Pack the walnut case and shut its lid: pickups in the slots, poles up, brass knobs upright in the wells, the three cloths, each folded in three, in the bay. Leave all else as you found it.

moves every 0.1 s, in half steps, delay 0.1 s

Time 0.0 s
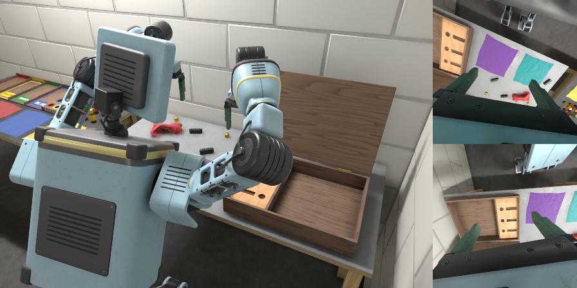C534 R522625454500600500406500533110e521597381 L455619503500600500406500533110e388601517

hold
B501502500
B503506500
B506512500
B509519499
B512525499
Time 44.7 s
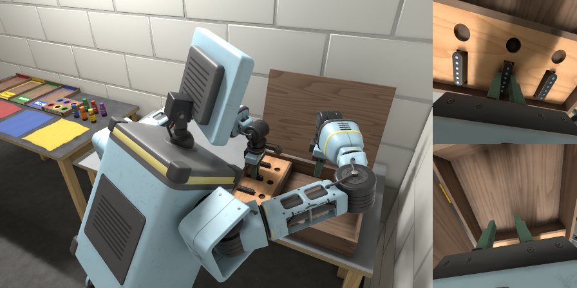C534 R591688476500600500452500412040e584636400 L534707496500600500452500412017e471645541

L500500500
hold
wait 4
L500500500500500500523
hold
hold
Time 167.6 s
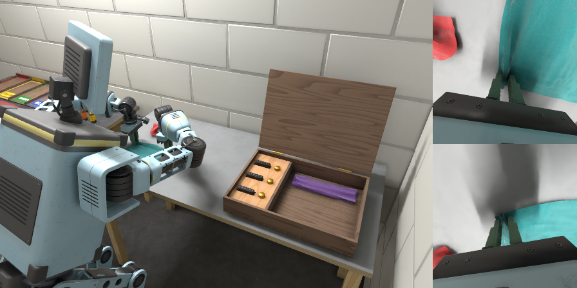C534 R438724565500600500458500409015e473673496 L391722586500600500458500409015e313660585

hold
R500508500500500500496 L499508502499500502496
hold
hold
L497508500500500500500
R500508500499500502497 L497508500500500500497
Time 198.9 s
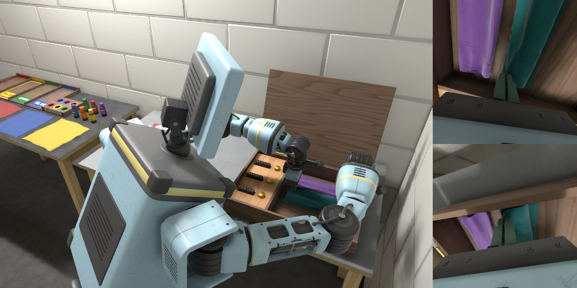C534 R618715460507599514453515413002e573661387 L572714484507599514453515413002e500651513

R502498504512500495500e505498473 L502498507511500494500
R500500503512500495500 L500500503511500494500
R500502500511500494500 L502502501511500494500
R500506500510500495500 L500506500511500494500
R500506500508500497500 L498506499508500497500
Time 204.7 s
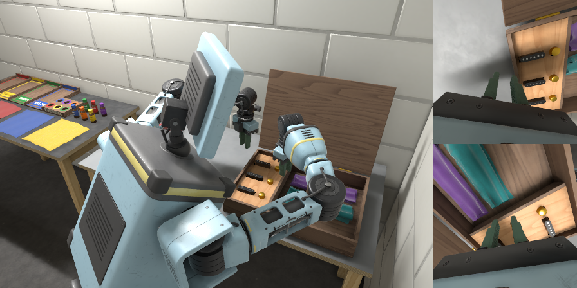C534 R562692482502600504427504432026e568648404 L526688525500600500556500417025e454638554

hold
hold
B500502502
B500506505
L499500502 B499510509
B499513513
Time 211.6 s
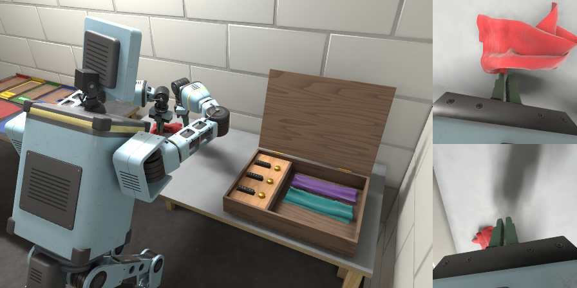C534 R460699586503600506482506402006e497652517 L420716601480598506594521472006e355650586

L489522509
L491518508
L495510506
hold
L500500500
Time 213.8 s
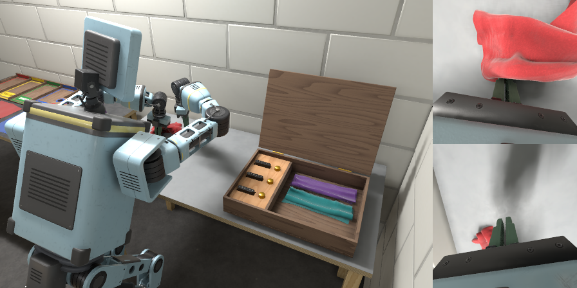C534 R460699586503600506482506402006e497652517 L417722602482598507593520469005e352653588

L493504483497508500500
L494506482498510499500
L494504482498510499500
L492504482498510499500
L492504482498512499503
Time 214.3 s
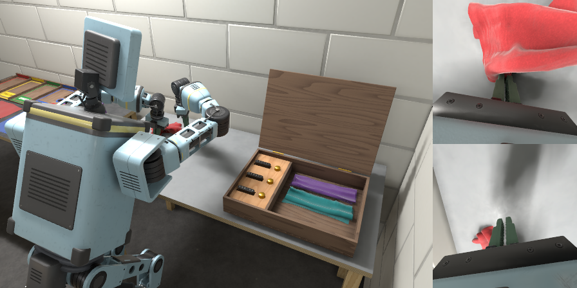C534 R460699586503600506482506402006e497652517 L416722598483598507590518461005e349652589

L490504484498514499500
L489504488498514499503
L490504494498512499500
L490504496497512500500
L490504496497512500500
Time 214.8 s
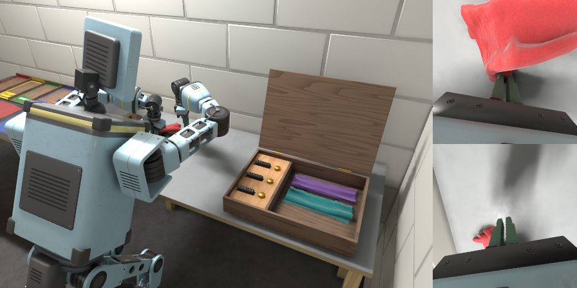C534 R460699586503600506482507402006e497652517 L413722595486599508586516451007e345652589

L489504498500514500500
L489502498500514500500
L489504498497512500506
L490504496497512500503
L490504496500512500500
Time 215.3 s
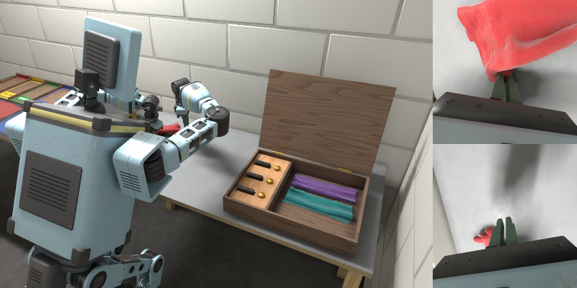C534 R460699586503600506482507402006e497652517 L411722595488599509580515441012e341652590

L491504498500514500500
L489504498498514499500
L489504498498512499500
L489502498499512502500
L489504498499514502500
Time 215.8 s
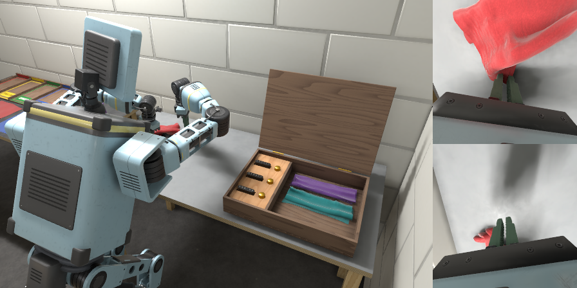C534 R460699586503600506482506402006e497652517 L408722594490599510572514432010e338652590

L489504498498514499503
L489504498498512499500
L490504499498512499500
L491504498500512500500
L490504496500512500500
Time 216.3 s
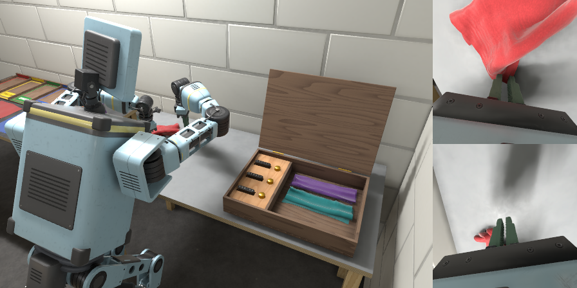C534 R460699586503600506482506402006e497652517 L406722594492599510564513424013e334651591

L489504498497514500500
L489504501497514500503
L489504501500512500500
L489504501500512500504
L487504502499512502500
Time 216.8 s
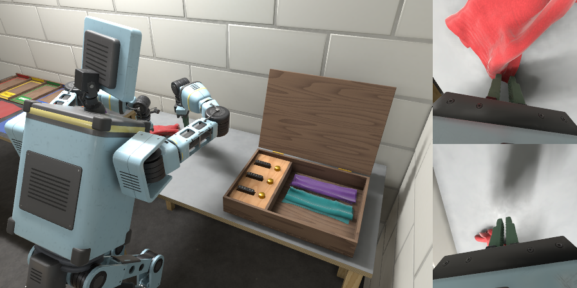C534 R460699586503600506482506402006e497652517 L403722594494599510554512417018e331651591

L487504502497514500500
L488504505497514500500
L488504505500512500505
L489502504500512500500
L487504502499512502500
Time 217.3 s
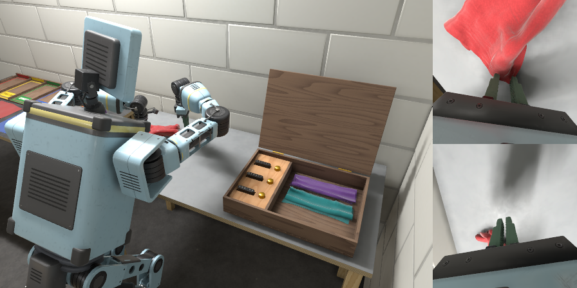C534 R460699586503600506482506402006e497652517 L400722595495599510544511411023e327652591

L489504504497512500500
L489504504498512499503
L489504504500512500500
L489504504499512502500
L489504504499510502500
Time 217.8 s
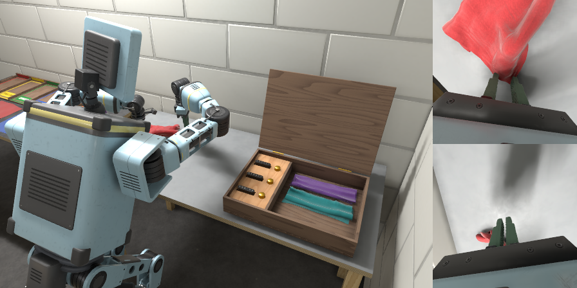C534 R460699586503600506482507402006e497652517 L398722595497600509534509406026e323652591

L490504502500508500503
L493504502500508500500
L493504502499506502500
L493504502499506502500
L494504500500506500500
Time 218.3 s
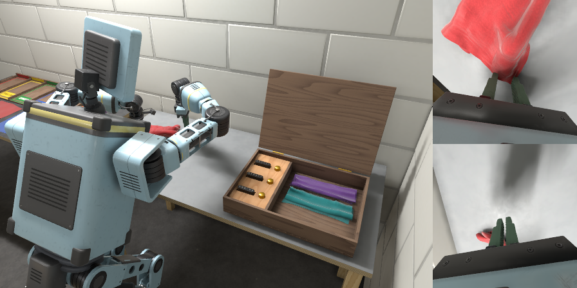C534 R460699586503600506482507402006e497652517 L396722596497600508527509404029e321652591

L496504502
L496504502500502500500
hold
hold
hold
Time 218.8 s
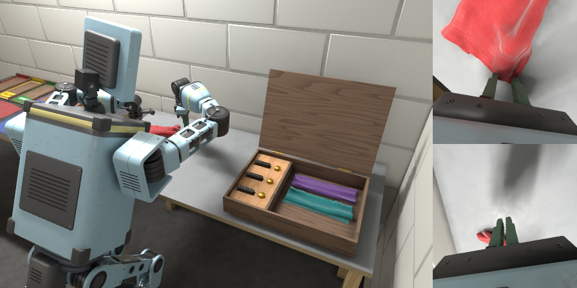C534 R460699586503600506482506402006e497652517 L395722596498600508524508403029e320652591

R489506506503498500500
R477512512503494500500
R464518517504492501500e483504514
R456522523507490501500e477504517
R453524523507488501500
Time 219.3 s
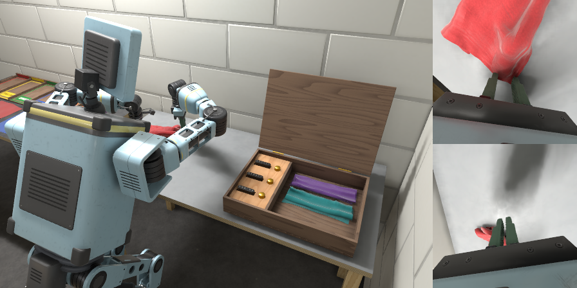C534 R453703589502599510488510401006e494653520 L395722596498600508524508403029e320652590

R453526523507488501500
R453526523507490501500
R453522523507490501500
R462518520507490501500
R471514515506494500500
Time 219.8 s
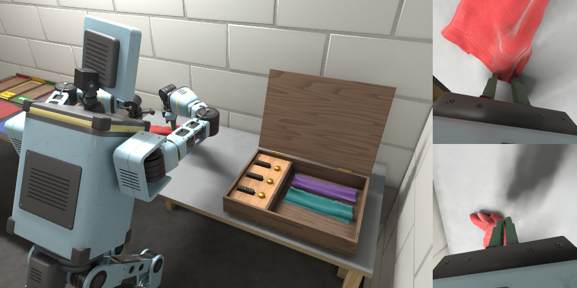C534 R441709595500599516498516401006e487657524 L395722596498600508524508403029e320651590

R485508508
R495502503500498500500
hold
hold
hold
R500502500499502502500
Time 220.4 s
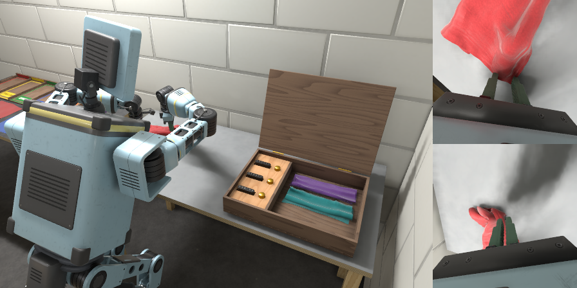C534 R439710596500599517500517401006e485658525 L395722596498600508524508403029e320651590

R498506499496506502503
R498510499493510502500
R496512499492512501500
R496512499489514501500
R496514499487514502503
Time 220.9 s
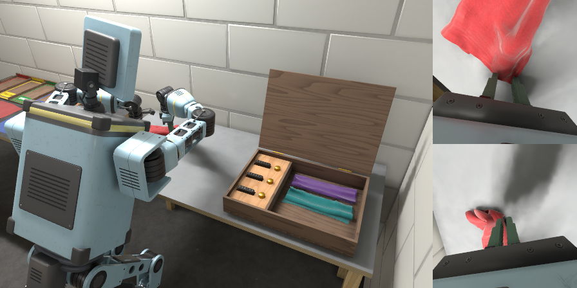C534 R438712596500599511490510401009e482659527 L395722596498600508524508403029e320651590

R496514499487514502500
R497514497487514502500
R494512498487514502500
R496512499489514501503
R494514498490514502500
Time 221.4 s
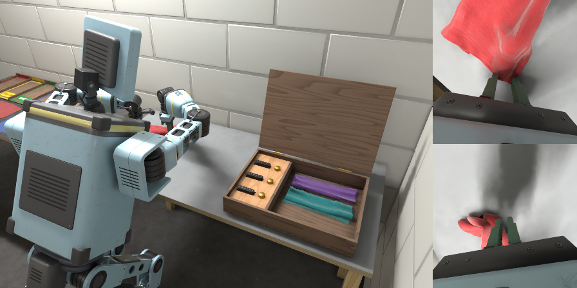C534 R437716595499600499477499403015e477661529 L395722596498600508524508403029e320651590

R496514499490514502500
R497518503490512502500
R499524507493508502500
R502524510
R504520511
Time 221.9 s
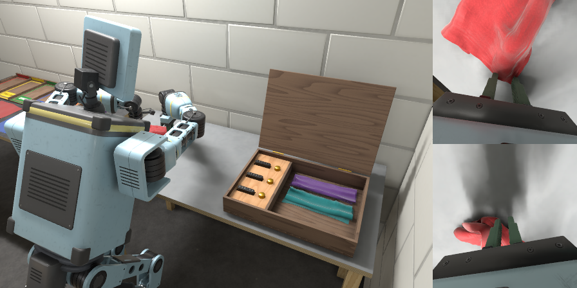C534 R437721596497600492469492405015e472664531 L395722596498600508524508403029e320651590

hold
hold
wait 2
R502502501
R500504500
R500504500
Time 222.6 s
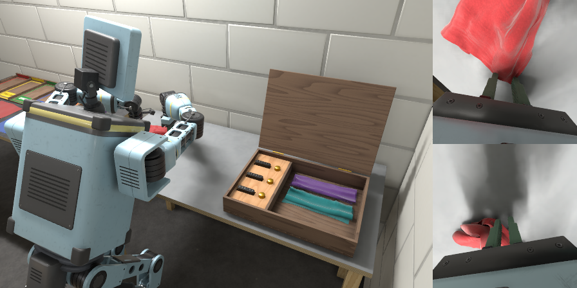C534 R437722597497600493469492405015e471664531 L395722596498600508524508403029e320651590

R500504500
R500504500
R500504500
R500506500
hold
R501504498498500499500
R502504494
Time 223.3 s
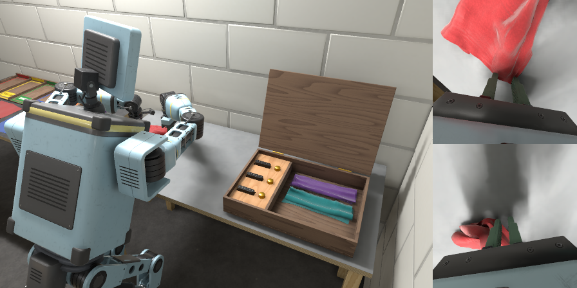C534 R437723597497600493469492405015e471665531 L395722596498600508525508403029e320651590

R506504490
R512504484498498499500
R514504478
R515504473498496499500
R516504472
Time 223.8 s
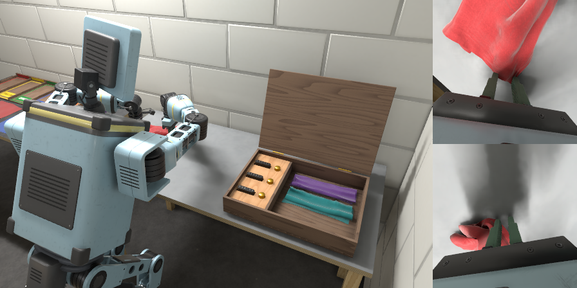C534 R439723592498600492471492405015e477665529 L395722596498600508524508403029e320651590

R518504473497498500500
R518502473497498500503
R518502473500498500500
R516502472500498500500
R515502473500498500500
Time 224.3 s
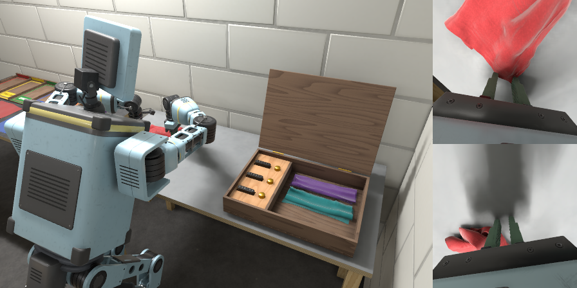C534 R444723585498600492473492404018e486666524 L395722596498600508524508403029e320651590

R515502473500498500505
R515504473500498500500
R515504473500498500500
R515504473501498498500
R517504475500498497504
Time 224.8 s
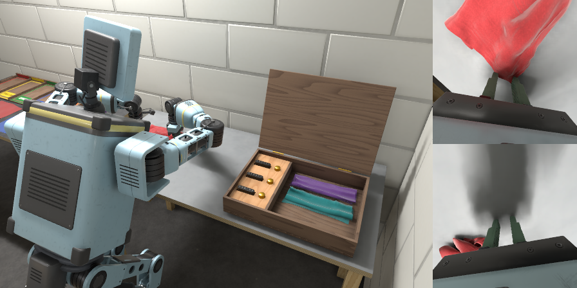C534 R447724578498600494475493404023e493667519 L395722596498600508524508403029e320651590

R515504476
R511502481
R510502485499500502500
R505504491
hold
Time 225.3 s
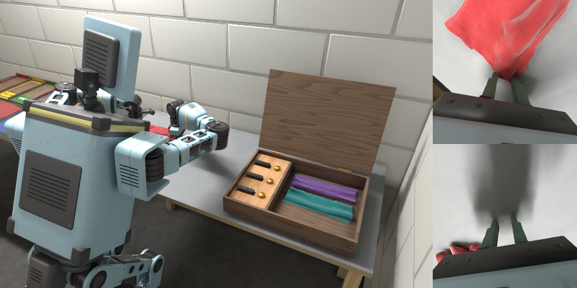C534 R450724574498600494475494403027e497668515 L395722596498600508524508403029e320651590

R501504498498500499500
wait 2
R500494500
R499484502500502500503
R496472505
R495466509501504498500
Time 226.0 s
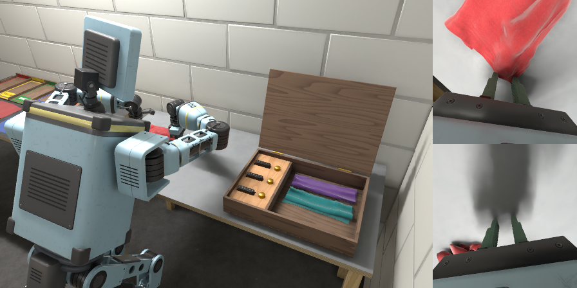C534 R450721574499600494475494403030e497666516 L395722596498600508524508403029e320651590

R490470521503504500500
R488482532504506498500
R486488538505506497500
R486490541507506498500
R486492541507508498500
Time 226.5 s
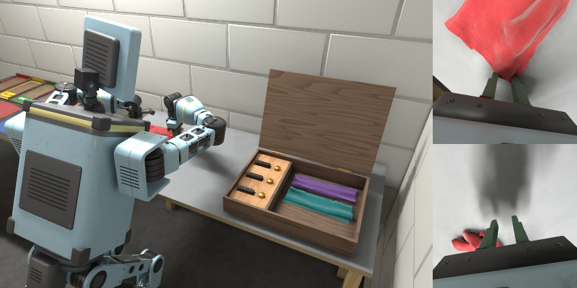C534 R447715581500600498470498405030e491663520 L395722596498600508524508403029e320651590

R484494539507508498500
R487494534506504500500
R492496525504502498500
R497498513503502500500
hold
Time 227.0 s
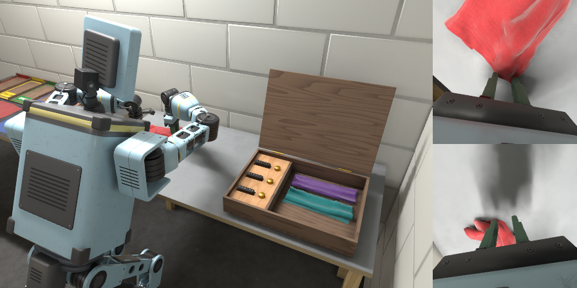C534 R444714589502600502466503406030e486662524 L395722596498600508524508403029e320651590

hold
hold
hold
R500500500500498500500
R499500502501494498500
R499502504503488500500
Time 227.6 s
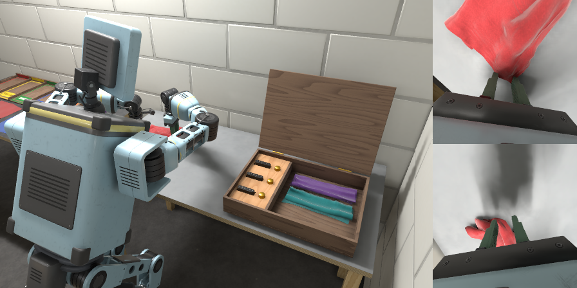C534 R444714589501600503467503406030e486662524 L395722596498600508524508403029e320651590

R498502506503486500500
R498504506503484500500
R496504507504482498500
R496504507504480498500
R496504507504480501500
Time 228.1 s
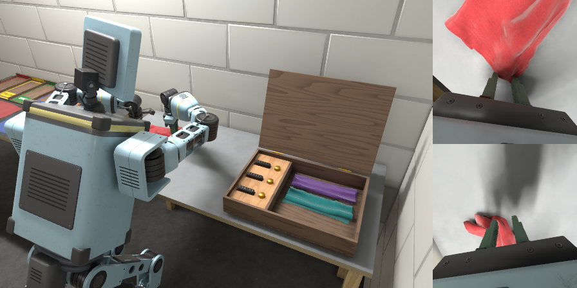C534 R443715591501600506481506402030e486663524 L395722596498600508524508403029e320651590

R498504509504480501500e503492500
R499504507503482500500e501496498
R498502506504482498500
R496504507506480500497
R496504507504480501500
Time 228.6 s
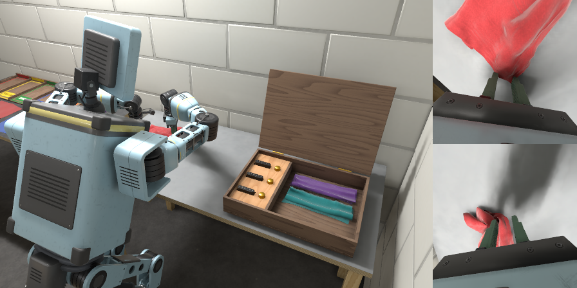C534 R443715593500600510499510400029e486663524 L395722596498600508524508403029e320651590

R496506507503482500500
R498518506503484500500
R498530506501486498500
R499530504500490500500
R497522503500492500500
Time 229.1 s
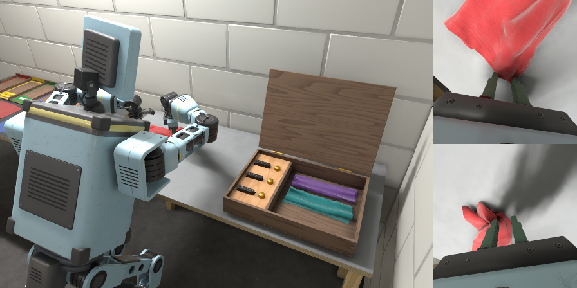C534 R442720594499599512515512402027e485665524 L395722596498600508524508403029e320651590

R500514500
hold
hold
hold
L500504500499504502500
R499502502 L500506500497512500500
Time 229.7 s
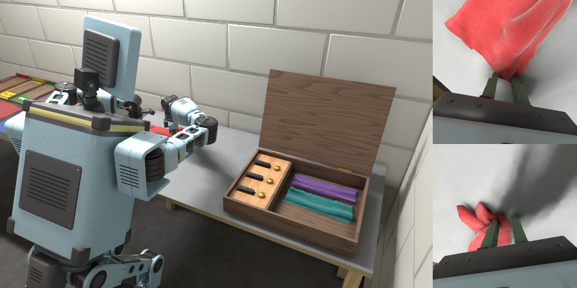C534 R442722594498599512517512402027e485666524 L395722596498600508524508403029e321651590

R499506502 L503506500497520500500
R499506502 L503506500496526502500
R502506501 L503506500494530500500
L502506501494530500500
R500504500 L502506501494528500500
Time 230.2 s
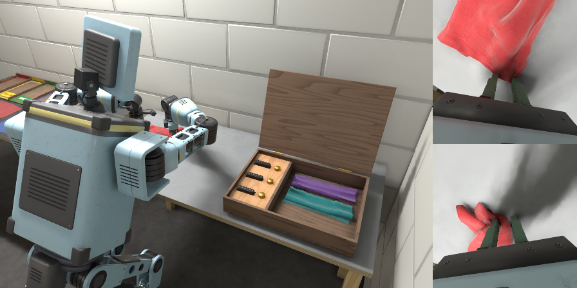C534 R442723595498599512517512402027e485667524 L396722596500600504503504400029e321652590

L502506501496524502500
R500506500500500500497 L500506500497516500496
R498506499 L500506497
R500506497500500500496 L498506496500502500495
R501506496 L498506496
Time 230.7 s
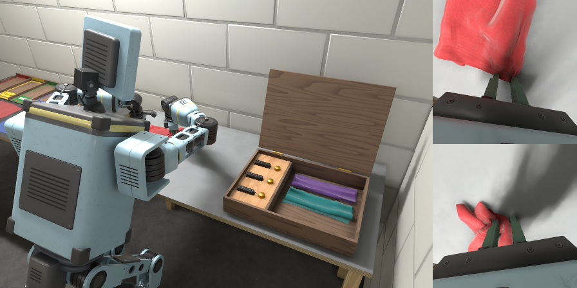C534 R442723594499599512517512402021e485667524 L397722596500600501488501401021e321653590

R501506496499500502495 L498508496500500500497
R501508493 L498506496
R501506496500500500496 L498506496499500502495
R501508493 L498506493
R501508496497500500497 L500506494502500501497
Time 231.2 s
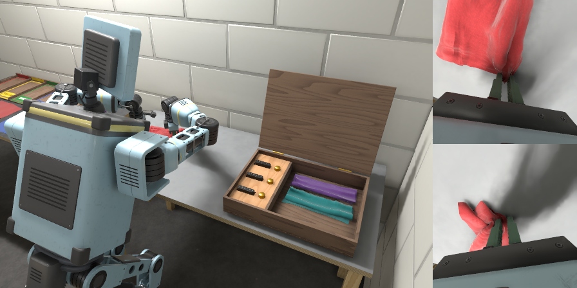C534 R442723594498599513517513402012e487667523 L396722595500600501488501401012e320653590

R502508494497500500500 L500508494
R502508494497500500497 L500506494500500500497
R502508494 L498506493
R501508493 L498508496
R502508491 L498506496
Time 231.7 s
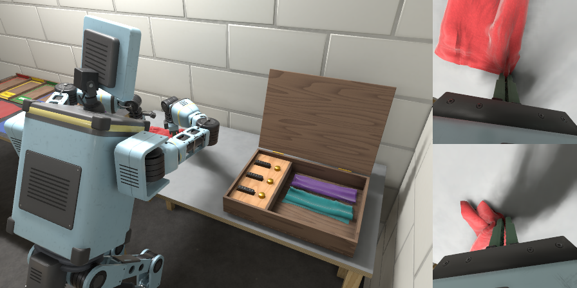C534 R442723593498599513517513402006e487667523 L396722594500600502488502401003e320653590

L500506494
L498508496
hold
L498506499
hold
R503506497
hold
L498508499
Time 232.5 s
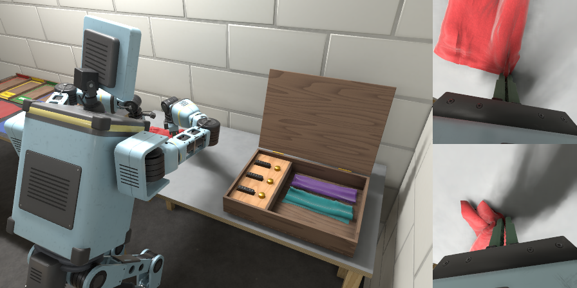C534 R442723592498599512517512402006e488667522 L396722593501600502488502401003e320653590

hold
R501508498
L498506499
hold
hold
R501506498
L498508499
hold
hold
L498506499
R501508498
hold
hold
R501506498 L498508499
hold
hold
R501508498 L498506499
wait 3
R501506498 L498508499
hold
hold
L498506499
R501508498
hold
hold
L498508499
R501506498
hold
L498506499
R501508498
hold
hold
R501506498 L498508499
hold
hold
R503508500 L498506499
hold
hold
R501506498
L498508499
hold
R501508498
hold
hold
R503502497 L498500499
R503494497496502499500 L500492500500498503500
R503484497493504499500 L500482503502496501500
R503474497493504499495 L502472504503496500500
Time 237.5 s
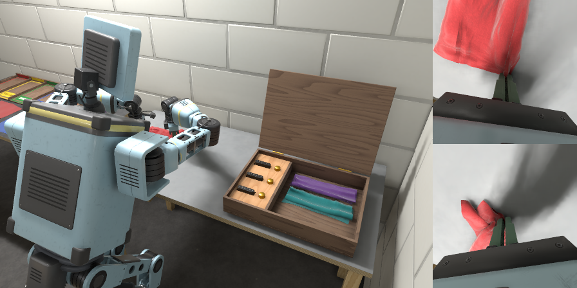C534 R442722591498599510516510402004e487667523 L396721593499600502489502401003e320652590

R503464497494506498500 L502462507506498500500
R503458497496508499500 L504456511506500500500
R504454498498508499500 L507452514503504500500
R507450501500508500500 L508448518503506500500
R506448502503508500500 L508448518506508500500
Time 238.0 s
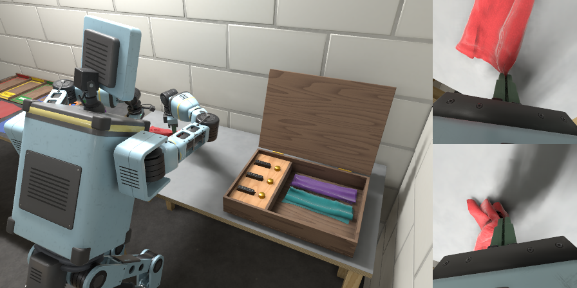C534 R443712591500600507510507401002e487661524 L397710596500600506488506401003e320646590

R506446502504510501500 L508448518506510500500
R504448501504510501500 L508448518503510500500
R506448502504510501500 L510448519503510500500
R506450502503510500500e503468500 L510448519504510498500
R506448502503510500500 L508448518504510498500e507468495
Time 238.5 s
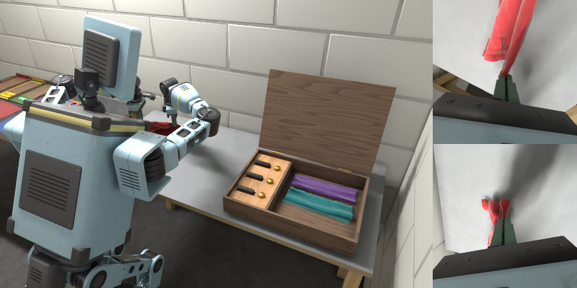C534 R445697591500599510501510401002e488654523 L400696601502600510479510403003e322640590

R506448502506510500500 L507448519506510500500e510468495
R505446504506510500500 L510446519506510500500
R506450505503510500500 L510450519504510498500
R506448505504510498500 L510448519504510498500
R505448504506510500500 L511448520504510498500
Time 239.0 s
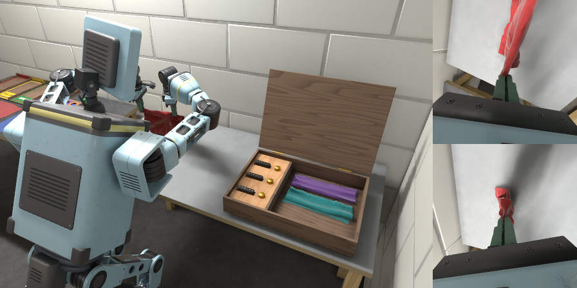C534 R447683593502599514491514401002e488646523 L402681606504599514470514406003e324633588

R505448504506510500500 L511448520506510500500
R505448504506510500500 L511450520507510498500
R505448504507510498500 L511448520505510497500
R503448505507510498500 L510448519505510497500
R503448505506510500500 L511448520507510498500
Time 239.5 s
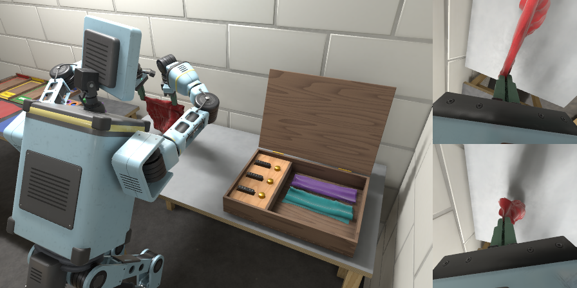C534 R448669594504598520482520404002e486639523 L405667612507598518462519410003e327628587

R505450504506510500500 L510454519506508500500
R505456504506510500500e495466493 L510458516504508498500
R505466504504508498500e494470495 L508464515504506498500
R505468504504506498500e493482499 L507470514504506498500
R502476501503504500500 L505476510
